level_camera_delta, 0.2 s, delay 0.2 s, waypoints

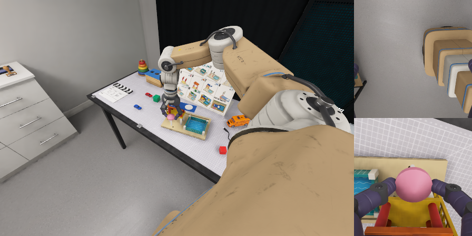R -30 507 518, -2 100 0, -93 -2 37, 36, tips 0 -26 145, 0 27 146. L -522 240 -108, 0 100 0, 64 0 77, 126, tips 0 75 146, 0 -74 147. Base. Head -50 45. Camera 1375, 0 71 71, 100 0 0

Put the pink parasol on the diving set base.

R510521509501501500485t500525490i500462482 L500500500 B500500500 E501500
